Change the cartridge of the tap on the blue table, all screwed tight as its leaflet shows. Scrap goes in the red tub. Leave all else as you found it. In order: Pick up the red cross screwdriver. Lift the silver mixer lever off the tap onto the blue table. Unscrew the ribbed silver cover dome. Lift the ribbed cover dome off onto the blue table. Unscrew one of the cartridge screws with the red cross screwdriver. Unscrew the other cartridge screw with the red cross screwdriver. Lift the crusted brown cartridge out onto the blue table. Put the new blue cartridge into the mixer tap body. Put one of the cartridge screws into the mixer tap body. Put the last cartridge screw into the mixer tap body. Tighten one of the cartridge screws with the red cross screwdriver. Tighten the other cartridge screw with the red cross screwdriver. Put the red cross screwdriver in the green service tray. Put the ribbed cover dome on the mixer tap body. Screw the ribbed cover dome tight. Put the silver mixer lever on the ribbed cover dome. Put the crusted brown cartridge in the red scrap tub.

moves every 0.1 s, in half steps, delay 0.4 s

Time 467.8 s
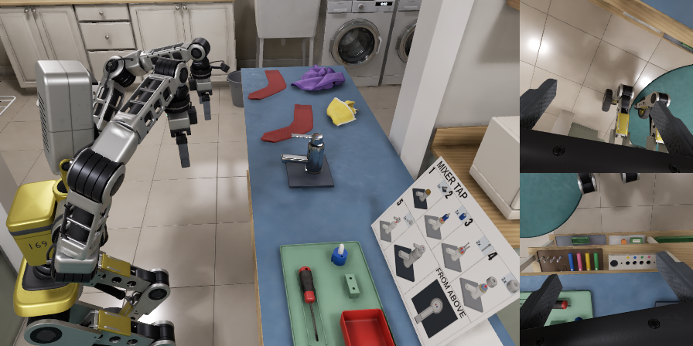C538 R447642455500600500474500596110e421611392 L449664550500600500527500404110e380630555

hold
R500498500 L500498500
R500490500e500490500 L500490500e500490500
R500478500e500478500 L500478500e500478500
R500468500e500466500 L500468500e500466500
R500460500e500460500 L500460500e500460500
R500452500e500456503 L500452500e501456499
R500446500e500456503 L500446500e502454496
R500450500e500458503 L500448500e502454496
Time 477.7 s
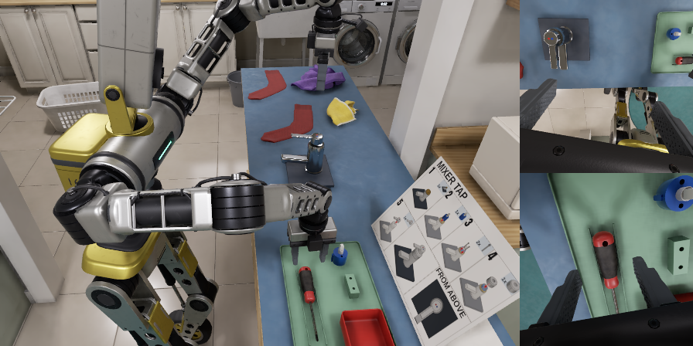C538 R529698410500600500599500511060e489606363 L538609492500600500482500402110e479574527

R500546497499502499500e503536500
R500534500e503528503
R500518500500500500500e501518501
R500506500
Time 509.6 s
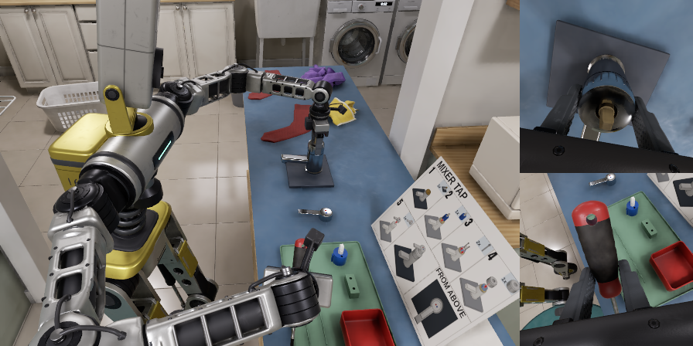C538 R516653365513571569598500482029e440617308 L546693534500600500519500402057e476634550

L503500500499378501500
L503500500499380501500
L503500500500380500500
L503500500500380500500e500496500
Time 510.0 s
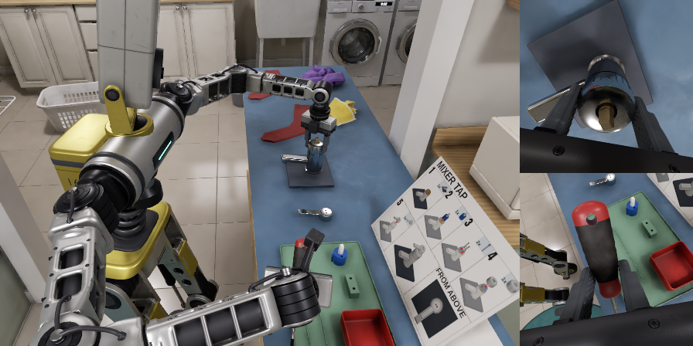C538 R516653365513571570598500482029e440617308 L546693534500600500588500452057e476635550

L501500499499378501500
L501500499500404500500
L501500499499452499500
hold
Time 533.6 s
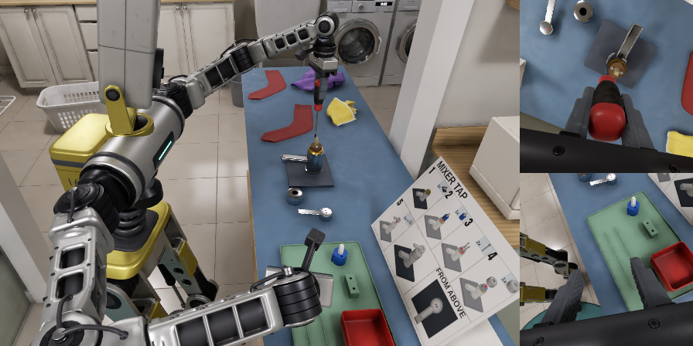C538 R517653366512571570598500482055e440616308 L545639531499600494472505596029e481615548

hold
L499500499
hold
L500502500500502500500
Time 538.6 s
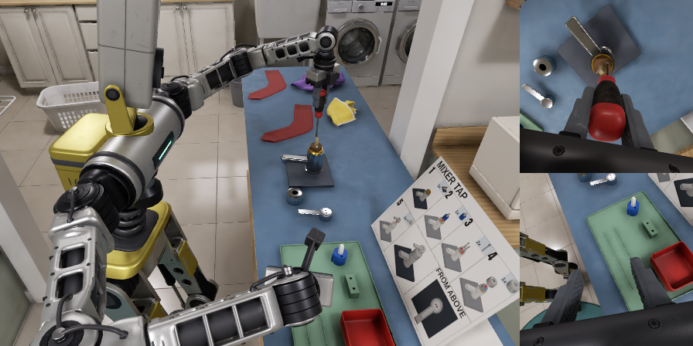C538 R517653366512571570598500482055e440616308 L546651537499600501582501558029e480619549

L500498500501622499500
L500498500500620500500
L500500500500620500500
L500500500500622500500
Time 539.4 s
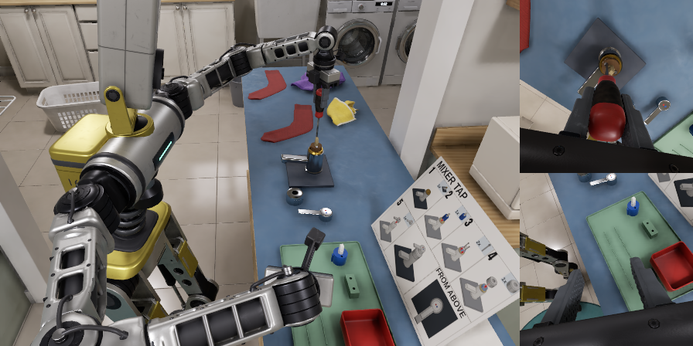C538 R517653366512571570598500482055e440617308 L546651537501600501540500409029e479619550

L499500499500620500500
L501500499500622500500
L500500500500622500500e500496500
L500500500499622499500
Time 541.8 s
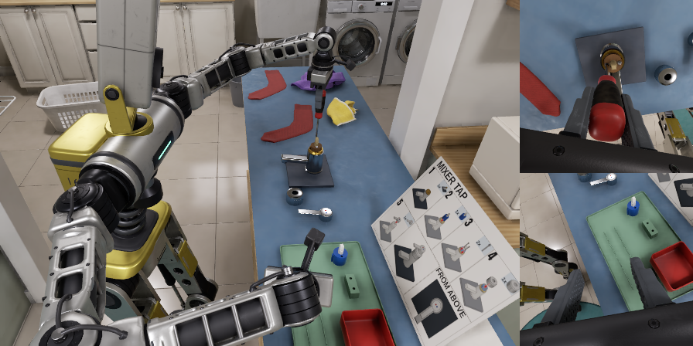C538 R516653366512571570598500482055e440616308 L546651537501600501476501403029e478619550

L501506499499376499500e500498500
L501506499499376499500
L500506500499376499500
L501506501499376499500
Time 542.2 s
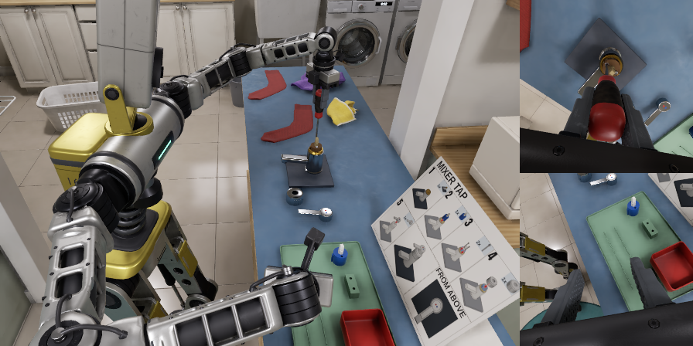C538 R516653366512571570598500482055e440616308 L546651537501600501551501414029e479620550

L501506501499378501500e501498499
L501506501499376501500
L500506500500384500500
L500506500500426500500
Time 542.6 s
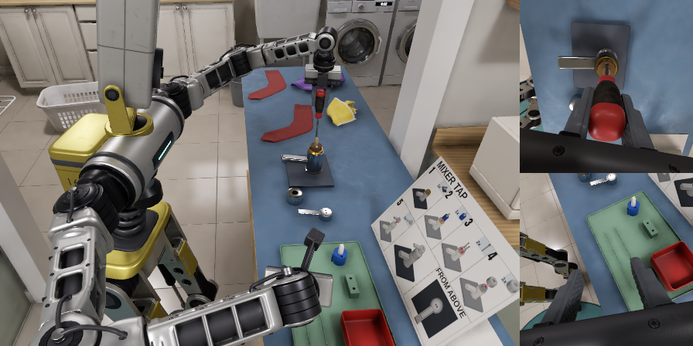C538 R516653366512571570598500482055e440616308 L546651537500600502599500486029e479620549

L500506500500470500500
hold
hold
L501500501
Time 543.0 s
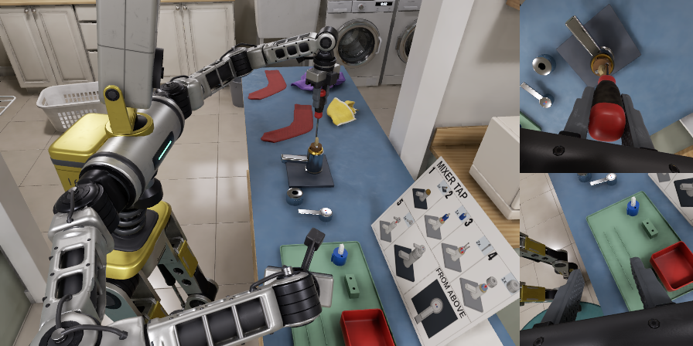C538 R517653366512571570598500482055e440616308 L546651537499600501567500574029e480620549

L501496501499508501500
L501494501500548500500
L500496500501594499500
L500498500501616499500e499494501
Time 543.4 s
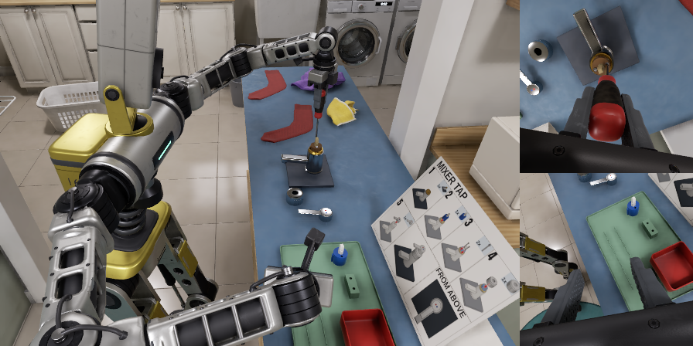C538 R517653366512571570598500482055e440616308 L546651537499600501557500582029e480620549

L500500500500620500500
L500500500500620500500
L500500500500622500500
L500498500500622500500
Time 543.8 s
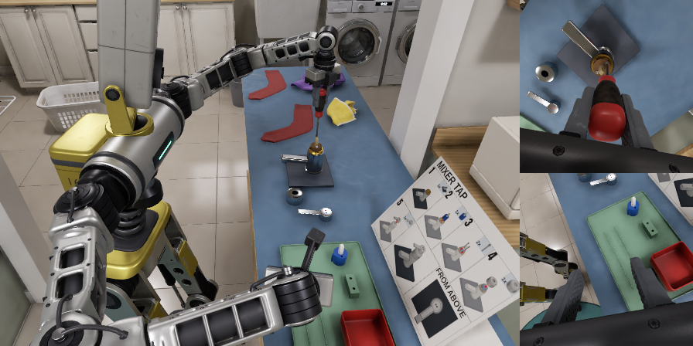C538 R517653366512571570598500482055e440616308 L546651537500600501587500549029e480620549

L500500500500622500500e496496501
L500500500500622500500
L500498500500620500500
L500500500500620500500
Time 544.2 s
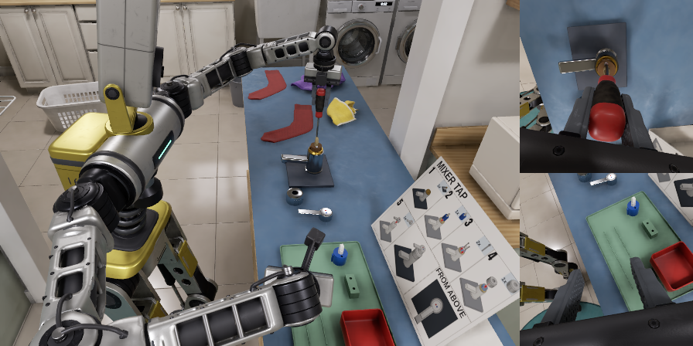C538 R517653366512571570598500482055e440616308 L546651537500600501593500463029e479619549

L500500500501622499500
L500500500500622500500e496496501
L500500500500622500500
L500500500500622500500
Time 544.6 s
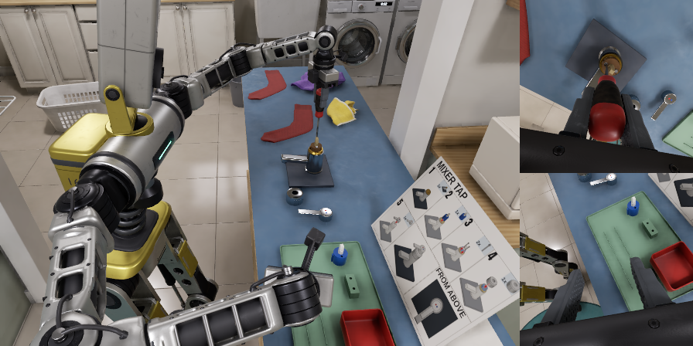C538 R517653366512571570598500482055e440616308 L546651537501600500530500405029e479619550

L500500500501622499500
L501500499501620499500
L499500499500620500500
L499500499500622500500e501494499
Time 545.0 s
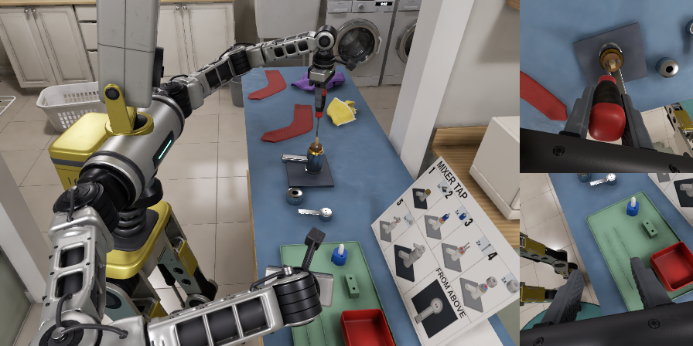C538 R517653366512571570598500482055e440616308 L546651537501600500444500417029e479619550

L500498500500622500500
L500498500500622500500
L500500500500614500500
L500506500500572500500
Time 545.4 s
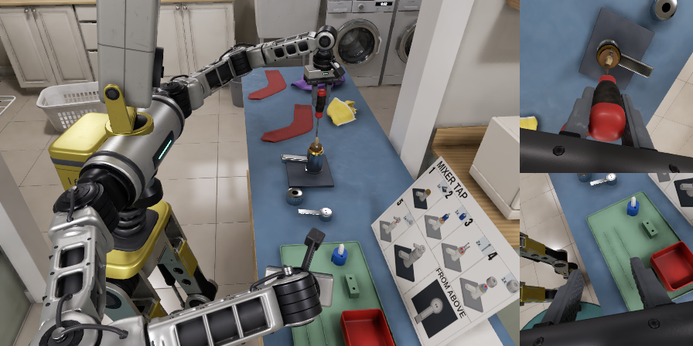C538 R517653366512571570598500482055e440616308 L546651537500600499402500479029e479619550

L500510500500518500500
L500508500500456500500
L500508500499406501500
L500506500499382501500e494496503
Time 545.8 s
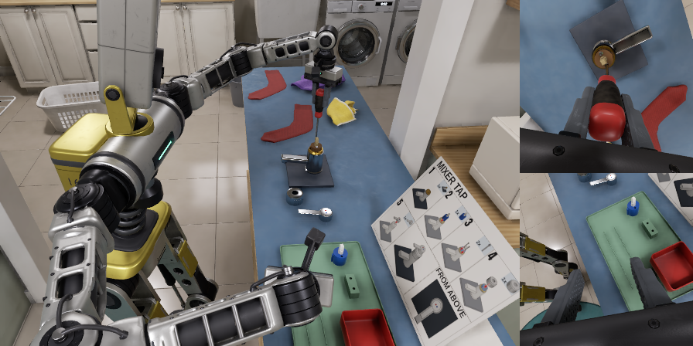C538 R517653366512571570598500482055e440616308 L546651537499600499421500562029e479619549

L500506500499378501500
L500506500499378501500
L500506500499376501500
L501506499499376501500
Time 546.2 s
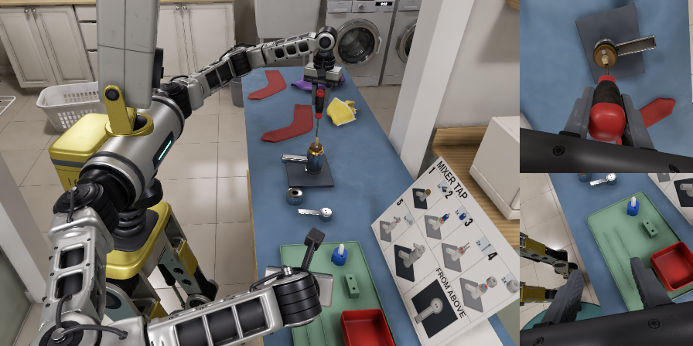C538 R517653366512571570598500482055e440616308 L546651537500600499405500533029e479619550

L501506499497376500500
L501506499497378500500e496498501
L501506499497378500500
L501506499497376500500
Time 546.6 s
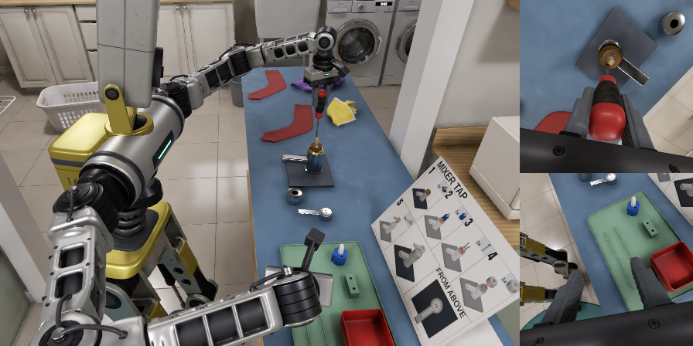C538 R517653366512571570598500482055e440616308 L546651537501600500415501447029e479619550

L501506499497376500500
L501506499499378499500
L501506499499378499500
L501506499499376499500e500496500
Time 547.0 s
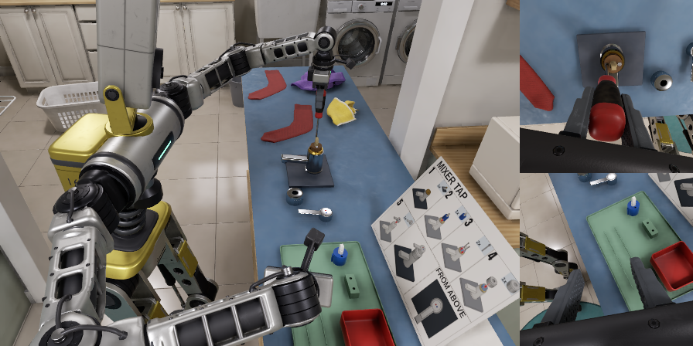C538 R516653366512571570598500482055e440616308 L546651537501600501476501403029e478619550

L503506500497376500500
L501506501497378500500
L503506500500378500500
L501506499500376500500
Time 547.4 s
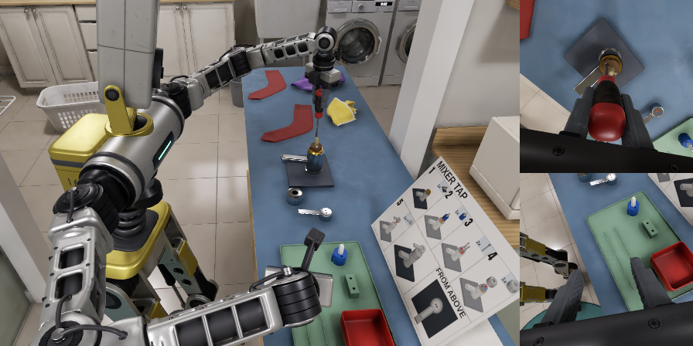C538 R516653366512571570598500482055e440616308 L546651537501600502569501428029e479620550

L500506500500376500500
L500506500499376499500e497498503
L501506501500386500500
L501506501500426500500
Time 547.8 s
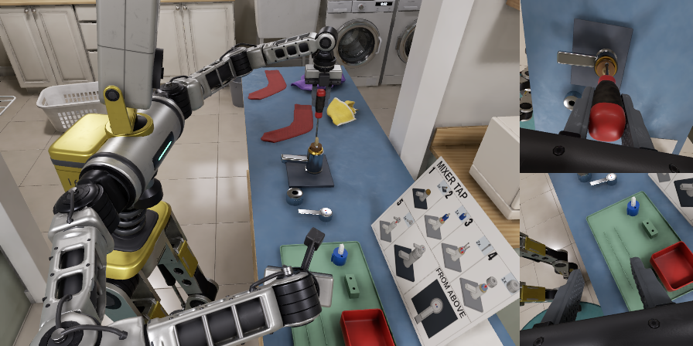C538 R516653366512571570598500482055e440616308 L546651537499600501600501497029e480619549

hold
L500506500500494500500
hold
hold
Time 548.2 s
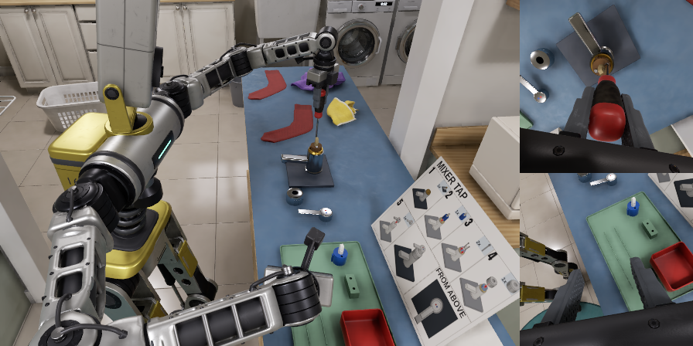C538 R517653366512571570598500482055e440616308 L546651537499600501567500574029e480619549

L501500501
L501496501500508500500
L501494501500548500500
L500494500500594500500
L500498500500616500500
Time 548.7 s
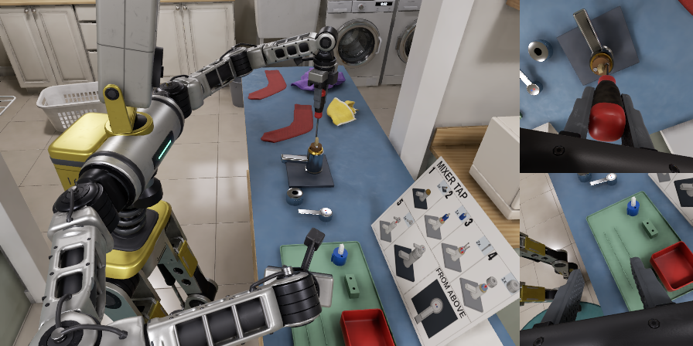C538 R516653366512571570598500482055e440616308 L546651537499600501557500582029e480619549

L500500500500620500500e496494501
L500500500500622500500
L500498500500622500500
L500500500500622500500
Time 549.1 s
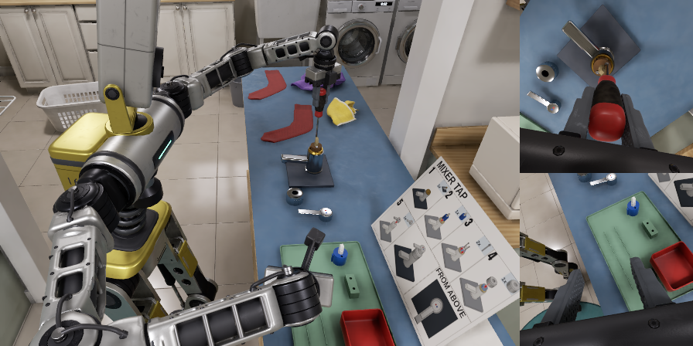C538 R517653366512571570598500482055e440616308 L546650537499600501581500558029e480619549

L500500500500620500500
L500500500500620500500
L500500500500622500500e496496501
L500500500500622500500
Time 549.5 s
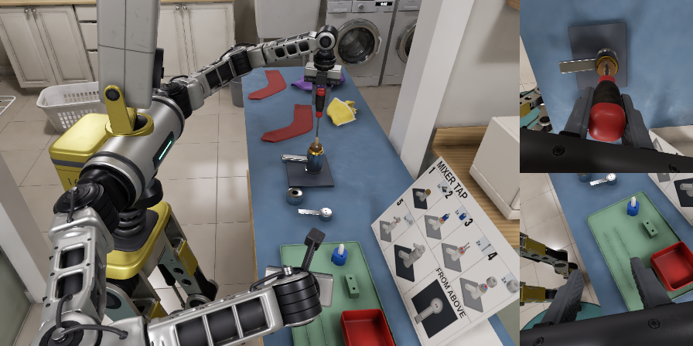C538 R517653366512571570598500482055e440616308 L546650537500600501593501463029e479619549

L500498500499622499500
L500500500500622500500
L500500500500622500500
L499500499500620500500e500496500
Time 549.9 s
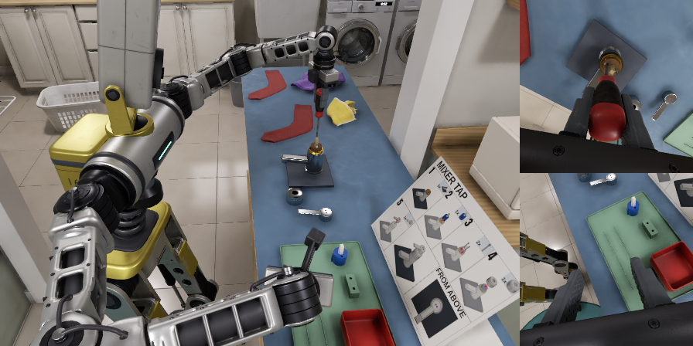C538 R517653366512571570598500482055e440616308 L546651537501600501530501405029e479619550

L499500499500620500500
L500500500499622499500
L500500500499622499500
L500500500501622499500
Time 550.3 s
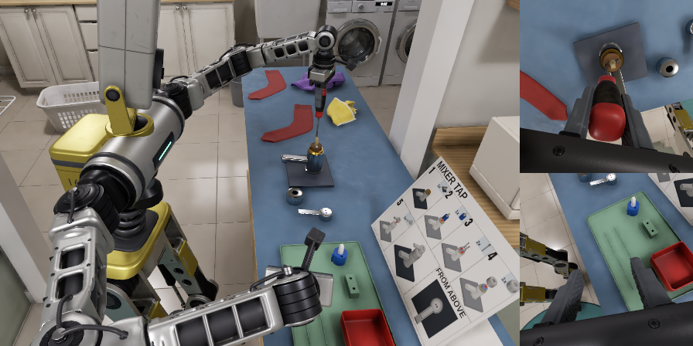C538 R517653366512571570598500482055e440616308 L546650537501600500445500417029e479619550

L500500500501622499500e497494500
L500500500500622500500
L500500500500612500500
L500504500500572500500
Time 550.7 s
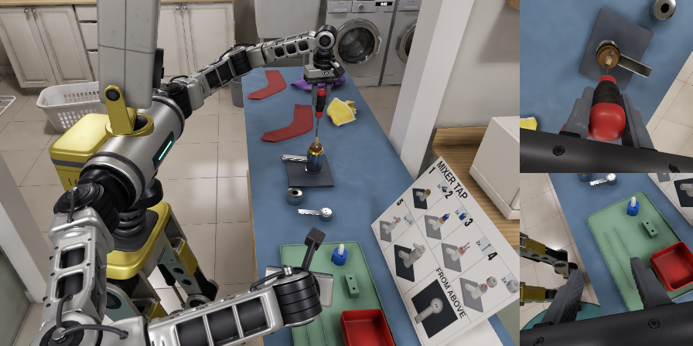C538 R517653366512571570598500482055e440616308 L546650537500600498402500479029e479619550

L500510500500520500500
L499508499500456500500
L499508499499406501500
L500506500499382501500
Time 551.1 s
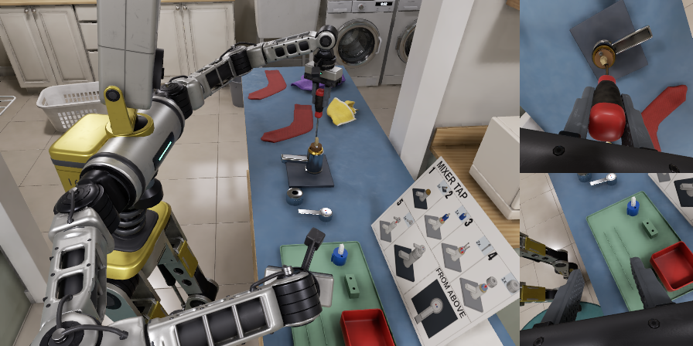C538 R517653366512571570598500482055e440617308 L546651537499600499426500567029e479618549

L500506500497376503500e496498501
L500506500499376501500
L500506500497376500500
L501506499497376500500
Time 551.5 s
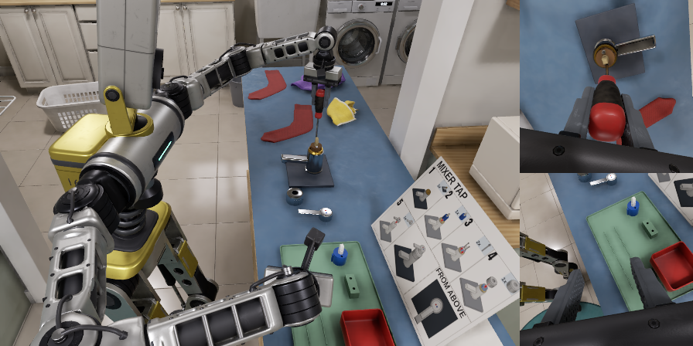C538 R517653366512571570598500482055e440616308 L546651537501600500406501533029e479619550

L501506499497378500500
L501506499499378501500
L501506499497376500500e499500501
L501506499497376500500
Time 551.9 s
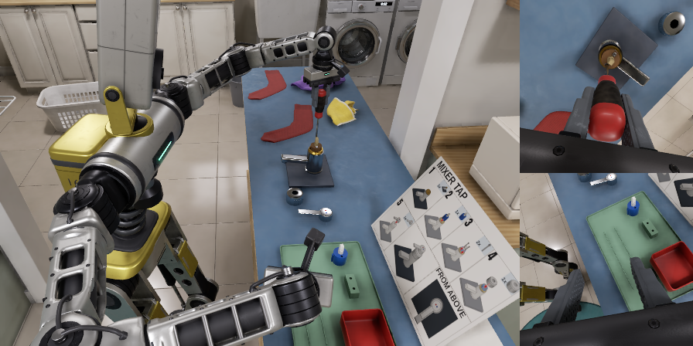C538 R516653366512571570598500482055e440617308 L546651537501600500410501457029e478619550

L501506499497376500500
L501506499497378500500
L501506499497378500500e500496500
L501506499497376500500
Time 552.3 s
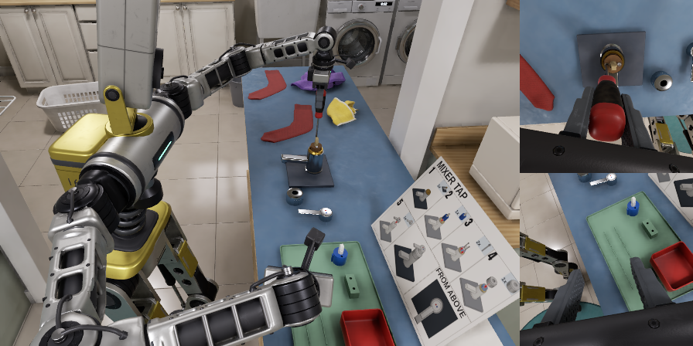C538 R517653366512571570598500482055e440616308 L546651537501600501488501401029e479619550

L501506499499376499500
L501506499500376500500
L503506500499376501500
L501506501497376500500
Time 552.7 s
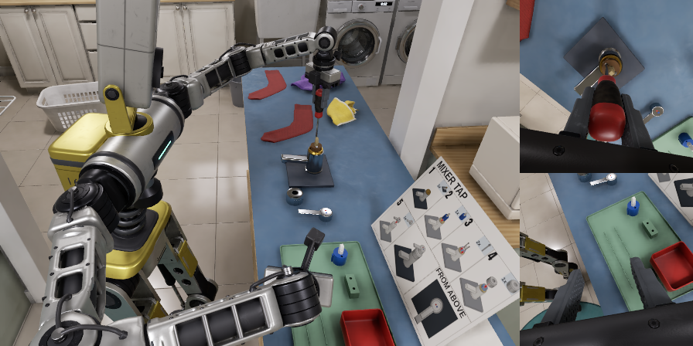C538 R516653366512571570598500482055e440616308 L546651537501600502560501420029e479619550

L500506500499376499500e499498501
L500506500500378500500
L500506500500386500500
L501506501500426500500
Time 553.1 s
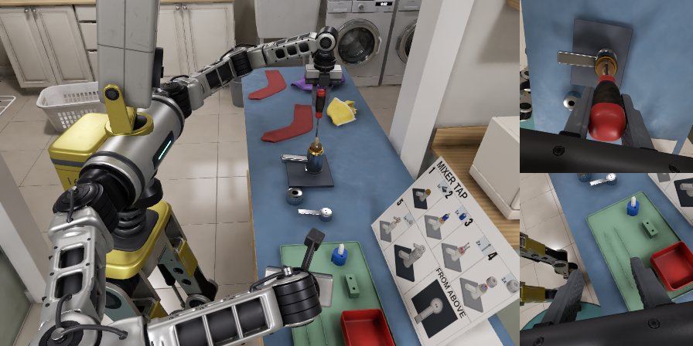C538 R517653366512571570598500482055e440616308 L546651537499600501600501508029e480619549

L501506501500470500500
hold
hold
L500500500
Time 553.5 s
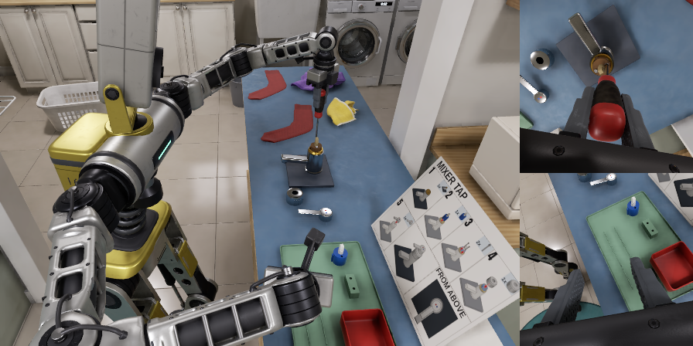C538 R517653366512571570598500482055e440616308 L546651537499600501567500574029e480619549

L500496500500506500500
L501494501500548500500
L501496501500594500500
L500498500500616500500e497494500
L500500500500620500500
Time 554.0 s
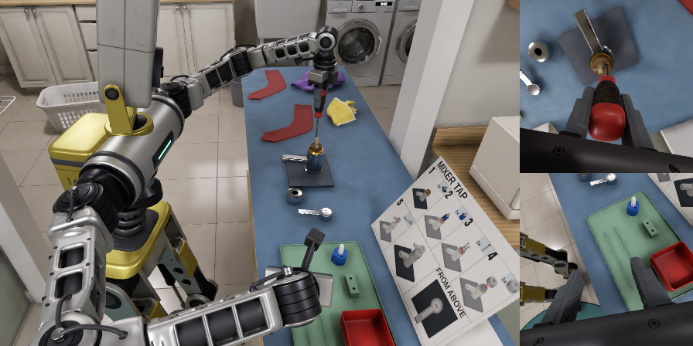C538 R517653366512571570598500482055e440616308 L546651537499600501557500582029e480620549

L500498500500622500500
L500498500500622500500
L500500500500622500500
L500500500501620499500e497496503
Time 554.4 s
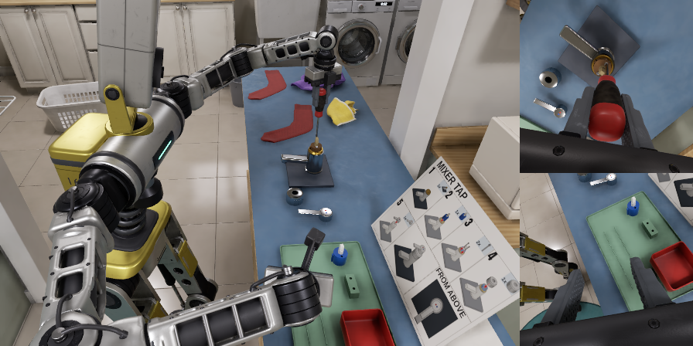C538 R517653366512571570598500482055e440616308 L546651537499600501592500539029e480619549

L500500500501620499500
L500500500500622500500
L500502500500622500500
L500500500500622500500
